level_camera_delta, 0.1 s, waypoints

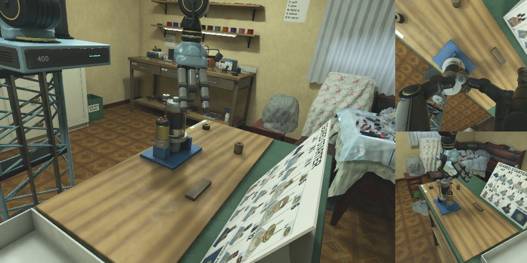R -15 203 749, 0 100 -1, 22 -1 -98, 22, tips 0 -24 158, 30 122 159, 0 21 160, -30 119 162. Base. Camera 426, 4 38 92, 100 -10 0

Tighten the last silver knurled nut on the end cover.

R502500500501425500501t500501500i500503498m500500500r500507495 B500500500
